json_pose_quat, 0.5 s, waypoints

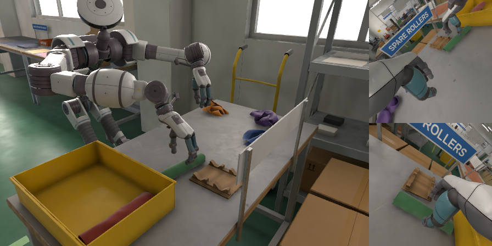R 964 -280 927, 0 0 -100, 99 -12 0, 70, tips 21 13 153, 30 103 155, 6 103 155. L 807 58 1003, 0 0 -100, -91 42 0, 30, tips 21 -33 153, 29 -83 155, 6 -83 155. Base. Camera 1516 -961 1465, -56 71 -42, 78 62 1
{"right": {"position": [0.964, -0.280, 0.927], "rotation": [0.001, -0.749, -0.662, 0.003], "gripper": 0.070, "thumb": [0.021, 0.013, 0.153], "index": [0.030, 0.103, 0.155], "middle": [0.006, 0.103, 0.155]}, "left": {"position": [0.807, 0.058, 1.003], "rotation": [0.000, -0.537, 0.844, 0.002], "gripper": 0.030, "thumb": [0.021, -0.033, 0.153], "index": [0.029, -0.083, 0.155], "middle": [0.006, -0.083, 0.155]}, "base": [0.000, 0.000, 0.000]}

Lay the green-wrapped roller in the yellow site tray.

{"right": {"position": [0.961, -0.281, 0.880], "gripper": 0.071, "thumb": [0.021, 0.012, 0.153], "index": [0.030, 0.104, 0.155]}}
